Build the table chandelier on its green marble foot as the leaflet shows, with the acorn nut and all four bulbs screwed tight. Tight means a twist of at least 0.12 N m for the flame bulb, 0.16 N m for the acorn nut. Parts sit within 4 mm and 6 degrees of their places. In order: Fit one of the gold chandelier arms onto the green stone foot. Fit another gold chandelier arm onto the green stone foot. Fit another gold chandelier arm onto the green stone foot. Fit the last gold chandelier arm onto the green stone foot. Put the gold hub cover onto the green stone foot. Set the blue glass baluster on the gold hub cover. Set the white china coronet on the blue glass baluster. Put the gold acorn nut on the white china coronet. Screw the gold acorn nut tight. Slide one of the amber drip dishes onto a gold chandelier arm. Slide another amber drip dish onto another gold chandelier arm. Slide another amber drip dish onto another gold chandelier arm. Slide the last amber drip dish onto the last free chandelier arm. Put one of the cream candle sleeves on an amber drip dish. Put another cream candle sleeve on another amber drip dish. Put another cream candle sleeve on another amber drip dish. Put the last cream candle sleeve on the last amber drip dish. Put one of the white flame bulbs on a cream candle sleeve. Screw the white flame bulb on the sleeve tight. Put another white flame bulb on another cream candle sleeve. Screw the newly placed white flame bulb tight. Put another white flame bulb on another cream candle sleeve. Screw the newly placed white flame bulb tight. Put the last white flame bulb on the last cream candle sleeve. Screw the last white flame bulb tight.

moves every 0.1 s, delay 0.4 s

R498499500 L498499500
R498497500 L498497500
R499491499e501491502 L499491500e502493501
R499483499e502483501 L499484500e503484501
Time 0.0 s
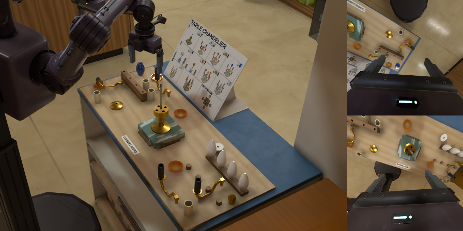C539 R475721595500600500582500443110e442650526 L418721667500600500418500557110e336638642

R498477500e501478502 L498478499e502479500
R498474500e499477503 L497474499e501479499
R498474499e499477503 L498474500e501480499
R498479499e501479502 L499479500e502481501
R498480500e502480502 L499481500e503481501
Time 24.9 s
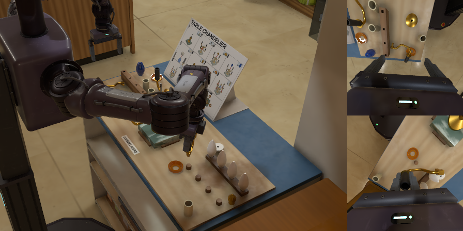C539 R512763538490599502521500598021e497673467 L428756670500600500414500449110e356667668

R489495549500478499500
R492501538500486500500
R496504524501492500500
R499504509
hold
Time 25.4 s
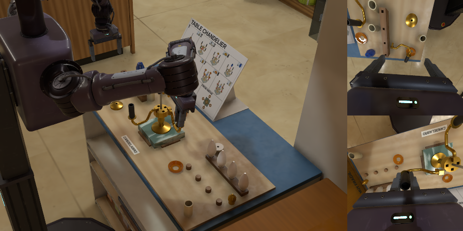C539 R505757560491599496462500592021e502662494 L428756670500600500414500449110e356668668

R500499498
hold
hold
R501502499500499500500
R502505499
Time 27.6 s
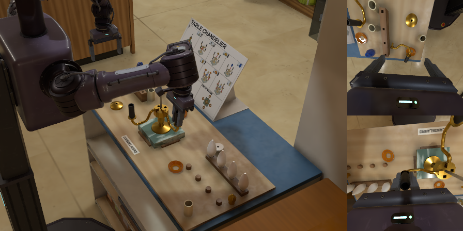C539 R504767573491599495447500585021e503667509 L428756670500600500414500449110e356668668

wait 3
R500488499 L512500500500496500460
R501476500 L526501502500490500460
R503467500 L540503505500477500460
R505463498e493475498 L550505506500464500500
R510465490500500499500e491471494 L551505505501455500500
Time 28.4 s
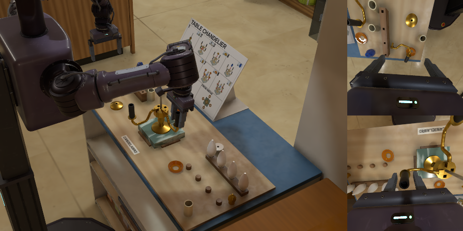C539 R504767573491599495448500585043e503667509 L428756670500600500414500449110e356668668

R517471479e493478484 L547506505501450500460
R525480465501500499500e496489472 L543507505501448499462
R532488454501500498500e497496464 L544508505501449499500
R535495450502500497500e496501463 L547512505501454499500
R536501450502500497500e495503464 L548517505501461500500
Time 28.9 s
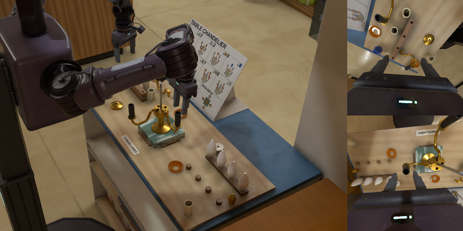C539 R507750572492600495448500585043e500656505 L450759674499600500452499412081e381663668

R535506450502500497500e496508467 L535519504500474500500
R534510451501500497500e497514470 L519517503500487499500
R529515454501500497500e498516476 L505509502501495499500
R524519460e499513485 L499502501
R516519473500500498500
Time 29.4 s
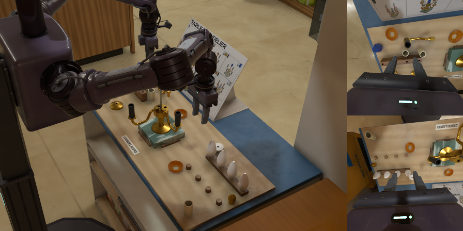C539 R525744549496600498448500585043e498653485 L476766677499600500540500408043e408671662

R509517486
R503510496
R500502500
hold
hold
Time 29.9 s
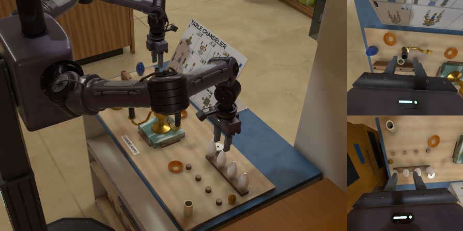C539 R541754526500600500448500585043e496660471 L481771678499600500551500414043e414675659

hold
hold
L498499500
R498499501 L497499500
hold
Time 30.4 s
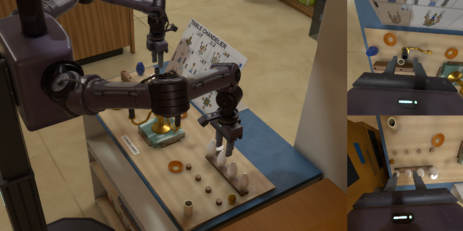C539 R542756525500600500448500585043e496661471 L482771678500600500550500414043e414675659

hold
hold
L498508500
L497518500500499499500
L497525500
L498528500
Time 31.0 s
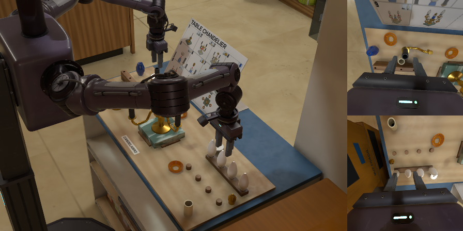C539 R542756525500600500448500585043e496661471 L481771678500600500550500414043e413675659

L499524500
L499517499
L498512499
L497510499
L498506500
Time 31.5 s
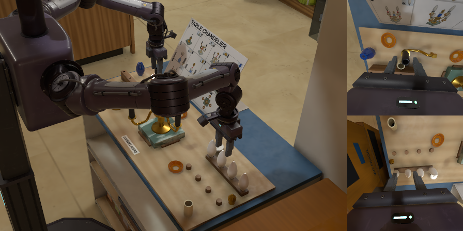C539 R542756525500600500448500585043e496661471 L481781678500600500551500414043e414681659

hold
hold
hold
L499499499500500500460
L499499500500500500460
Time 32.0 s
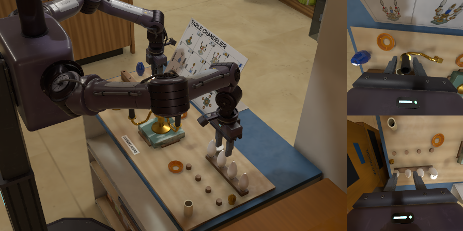C539 R542756525500600500448500585043e496661471 L481788678500600500551500414043e416685658

L498499500500500500460
hold
hold
L498499499500500500469
hold
hold
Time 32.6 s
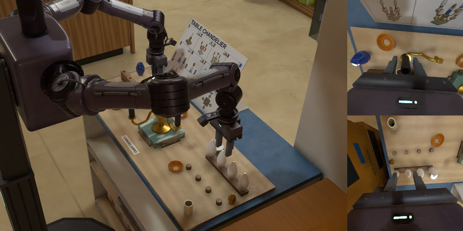C539 R542756525500600500448500585043e496661471 L481788678500600500551500414038e416685658

L498493499
L498481497
L497469487
L493461472
L490459459
L489462451
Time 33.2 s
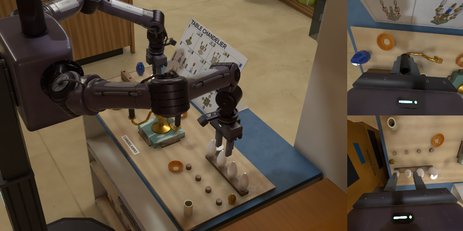C539 R542756525500600500448500585043e496661471 L481788678500600500551500414021e416685658

L489468447499499500500e496484500
L489473444e501481496
L488478443e505480493
L488484443e510487491
L489492450e513488489
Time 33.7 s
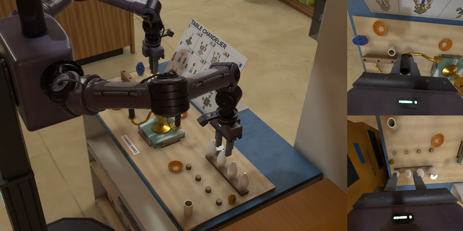C539 R542756525500600500448500585043e496661471 L478768661501600501551500414021e407673663

L492500464e512490490
L495503480
L497502493
L499500499500499500500
hold
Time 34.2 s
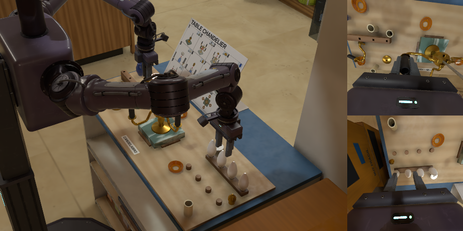C539 R542756525500600500448500585043e496661471 L473758631501600501552500414021e408664660

hold
L498502499
L499505500
L499506500
L499507500499500500500
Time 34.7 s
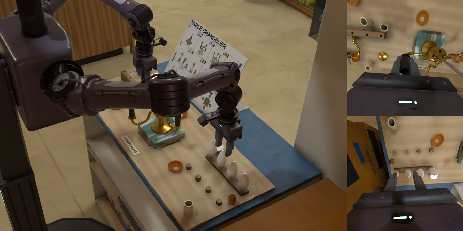C539 R542756525500600500448500585043e496661471 L472759626500600500553500415021e410663658

L498510501
L498513500
L498516500
L498516499503500502500
L499514498
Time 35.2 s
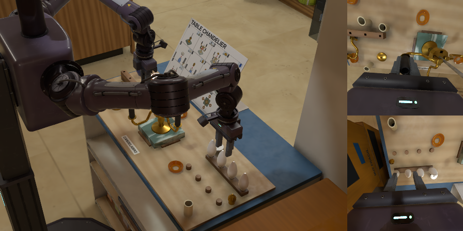C539 R542756525500600500448500585043e496661471 L472762626500600500553500415021e411664658

hold
hold
hold
L498504496
L499498495
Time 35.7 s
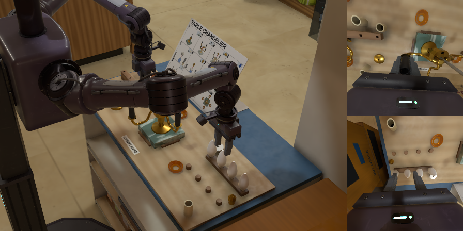C539 R541756526500600500448501585043e497661472 L472765627504600495553493415022e408667661

L499495496
L499493496
hold
hold
hold
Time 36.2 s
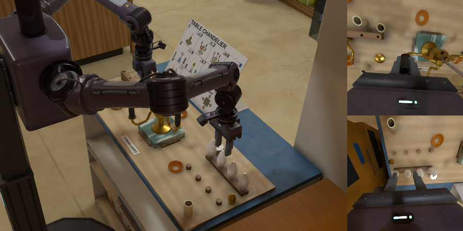C539 R542756525500600500448501585043e497661471 L472763626503600497553496415021e409666660

L498499501
hold
hold
hold
L499499501
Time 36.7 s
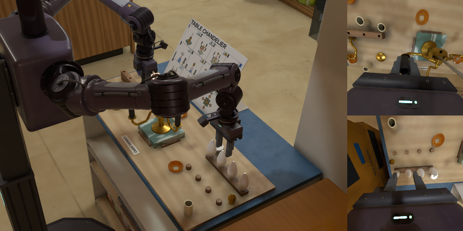C539 R542756525500600500448500585043e496661471 L472762625500600500552499415021e411665658

hold
L498499501
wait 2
L498498501500499500500
L498497501
L498500501
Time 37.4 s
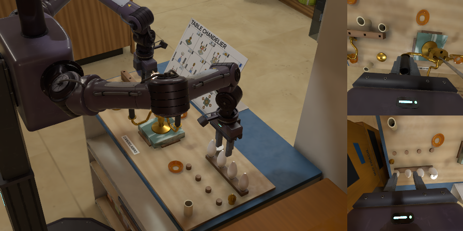C539 R542756525500600500448500585043e496661471 L472762626500600500552500415021e411665658

L498504501
L499504500
L499501500
hold
hold
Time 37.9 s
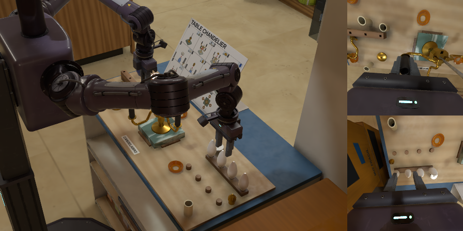C539 R542756525500600500448500585043e496661471 L472762626500600500553500415021e411665659

hold
L498509500500499499500
L498516500
L499512500
R499499500
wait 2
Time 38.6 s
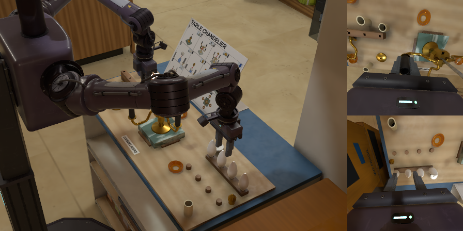C539 R542756525500600500448500585043e496661471 L472764626501600500554500416021e411666659

L499500500500500500522
hold
hold
hold
hold
hold
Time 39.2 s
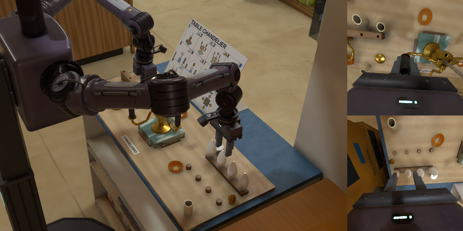C539 R542756525500600500448500585043e496661471 L472767626501600499554499416021e412668659

hold
hold
L498488501
L498475501e497486498
L498465500500499500500
L496461502
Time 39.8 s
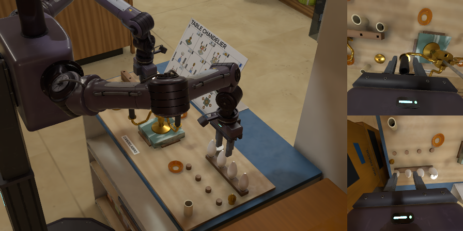C539 R542756525500600500448500585043e496661471 L472768626501600499554499416043e412668659

L490466511499497501500e486478500
L481477522498494503500e479480504
L469489534497491504500e470494512
L461500544496487505500e463505517
L458508547494483507500
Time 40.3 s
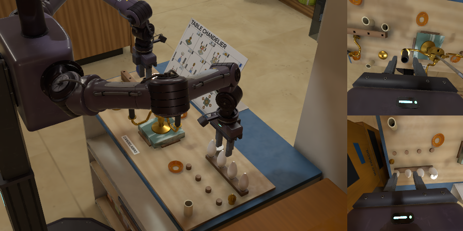C539 R542756525500600500448500585043e496661471 L471754626501600500554499416043e408661659

L458512546493478508500
L459515544490474508500
L460517542488471508500
L461520541487469507500
L463521540486468506500e477519505
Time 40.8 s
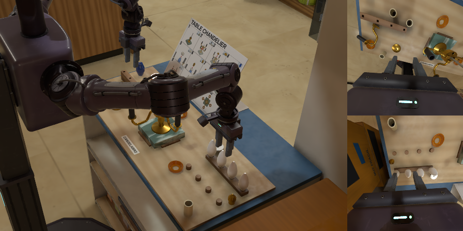C539 R542756525500600500448500585043e496661471 L455749646493599492571499430043e389658666

L464523540486470504500e483516503
L466524540487472502500
L467527539489476500500
L467530538491481499500
L469533534493485499500
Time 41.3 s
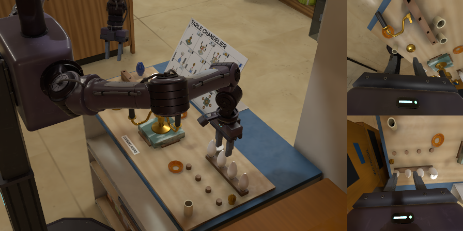C539 R542756525500600500448500585043e496661471 L433759669493593463598499480043e371670670

L474534529496489499500
L483530517498493499500
L491523506499496500500
L497512500500498500500
hold
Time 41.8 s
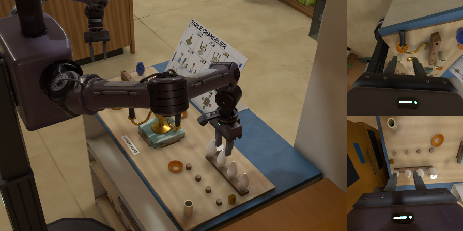C539 R542756525500600500448500585043e496661471 L414776690513582445597500522043e370680671

hold
hold
hold
hold
L500499498
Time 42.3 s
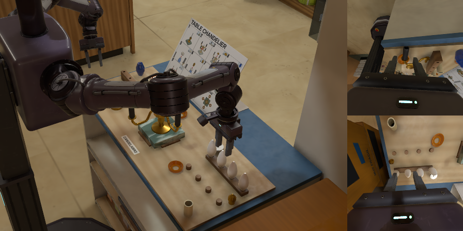C539 R542756525500600500448500585043e496661471 L409786695517581444596500530043e374688671

L501498497
L501498497
hold
hold
L501507494
L504514488
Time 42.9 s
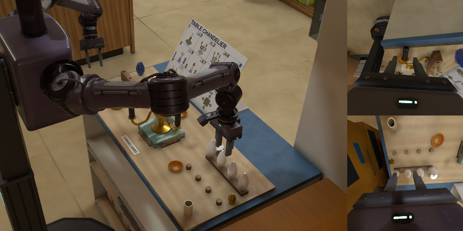C539 R542756525500600500448500585043e496661471 L410786695517581444596500530043e374687671

L505519484
L504522483500501500500e500516497
L503519485
L502514489
L502510491
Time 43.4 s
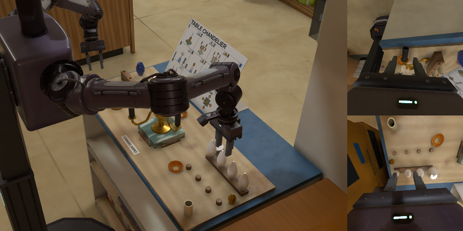C539 R542756525500600500448500585043e496661471 L411789693517581444596500530043e373689671

L501508492
L500504495
L499501498
hold
hold
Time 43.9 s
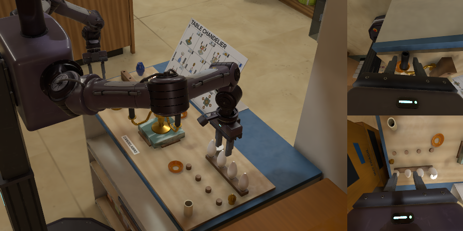C539 R542756525500600500448500585043e496661471 L413799686516581444596500529043e371694671

L500499499500500499460
L500499499500500499460
L499499499500500500460
hold
hold
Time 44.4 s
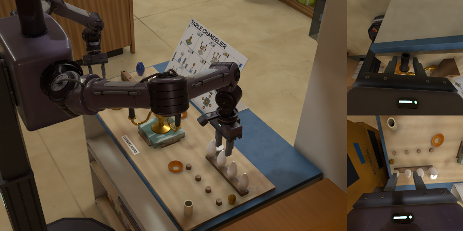C539 R542756525500600500448500585043e496661471 L413801685517581444596500529043e371695671

L500499499500499500466
hold
L499499499
L499497499
L499488499
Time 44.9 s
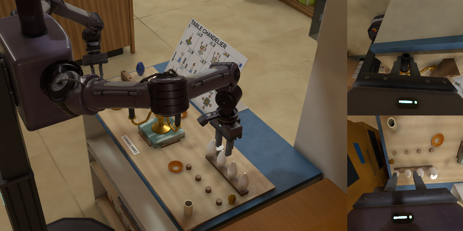C539 R542756525500600500448500585043e496661471 L413801685517581443596500529021e371695671

L501476498501501500500
L507465496503506501500
L515457495506511502500
L526454492509516502500
L535456490511520501500
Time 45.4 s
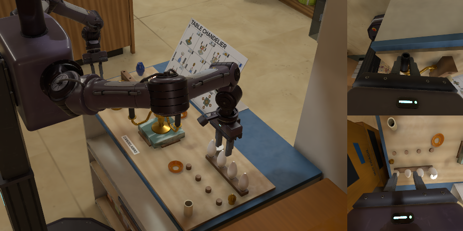C539 R542756526500600500448500585043e496661471 L413797685517581444596500529021e370694671

L540460489514524500500
L541464489517528499500e533472497
L539468489518530497500e531468495
L537472490518530494500e524474494
L534477490517531492500e515482495
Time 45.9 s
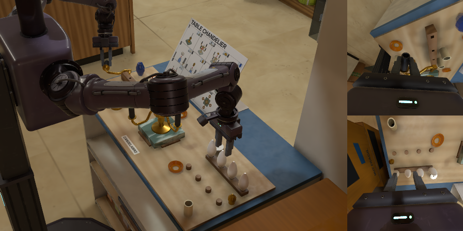C539 R542756525500600500448500585043e497661471 L427775683501590456600499501021e370682672

L533479491516531490500e512484495
L533481491515531488500
L532483490513531486500
L532483488511531484500
L532484487509531483500
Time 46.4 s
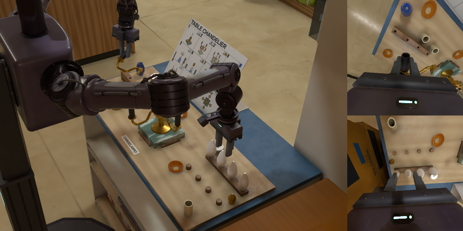C539 R542756525500600500448500585043e496661471 L446760678493599488587500451021e382668670

L532485486507531482500
L532485484505531481500
L532486482503531481500
L532487479501532481500
L532488476498532480500
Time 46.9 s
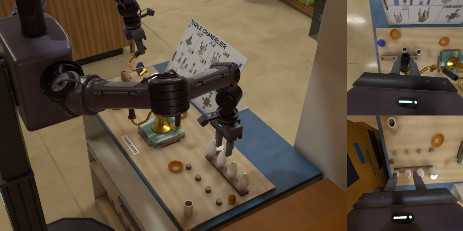C539 R542756525500600500448500585043e496661471 L467750672525596510537500407021e379664669

L532488474495531480500
L533489471493531481500
L533491467491532482500
L534494460489532484500
L534499455488531485500
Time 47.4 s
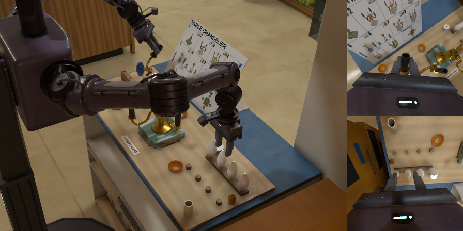C539 R542756525500600500448500585043e496661471 L486743660558580487477501403021e372669670

L532505450487528488500
L527511447487525491500
L520517448489520493500
L513521453492515495500
L506519464494511496500
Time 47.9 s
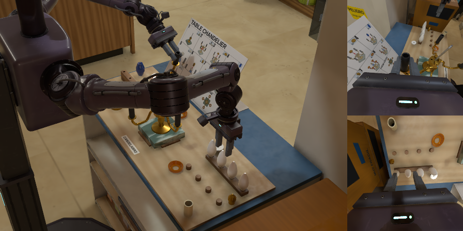C539 R542756525500600500448500585043e496661471 L506741640557554438426501433021e387676670

L502513477496507498500
L499506490
hold
hold
hold
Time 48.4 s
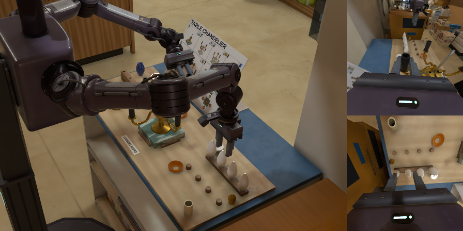C539 R542756525500600500448500585043e496661471 L516751615538536415409501459021e411690661

hold
hold
L498499500
L497499501
hold
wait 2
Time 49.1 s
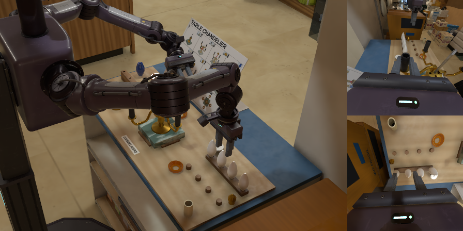C539 R542756525500600500448500585043e496661471 L516752614537536414408501460021e413692659

L498502500499501500500
L498505500
L498507500
L498507501
L497510500
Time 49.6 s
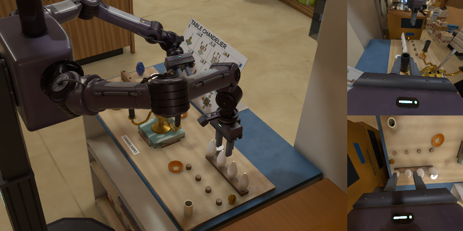C539 R542756525500600500448500585043e496661471 L515752614537536414408501460021e413692659

L498512500
L498514501500500499500
L498509501
L498504501
hold
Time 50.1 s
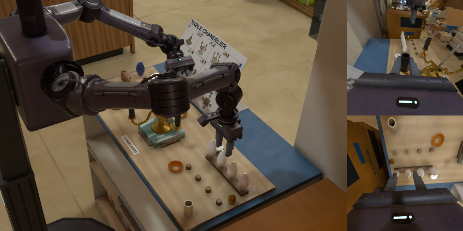C539 R542756525500600500448500585043e496661471 L515756614536535414408500461021e414695658

hold
L499500501
L499501501
L499502502
L498502502
